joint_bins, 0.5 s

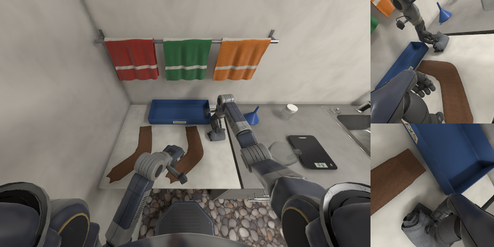R joints 12 49 -31 45 24 -86 -12, 564 -196 324, -51 -20 -84, 78 31 -54, 3, tips 15 37 124, 16 56 126, 3 54 126, -12 47 120, -27 49 109. L joints 2 -13 -31 127 -5 -78 -5, 330 40 401, 0 0 -100, -87 50 0, 46, tips 15 -16 124, 21 -77 125, 4 -77 125, -12 -78 122, -28 -80 109. Torso joints 752. Base. Head 0 52. Camera 108 0 984, 62 0 -79, 0 -100 0

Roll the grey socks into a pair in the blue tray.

124 132 129 118 127 133 132 0 128 128 128 128 128 128 128 128 128 128 128 128 128 128 128 128 128 128 128 128 128 128 123 128 128 128 128 128 128 128 128 128 128 128 128 128 128 128 128 128 128 128 128 128
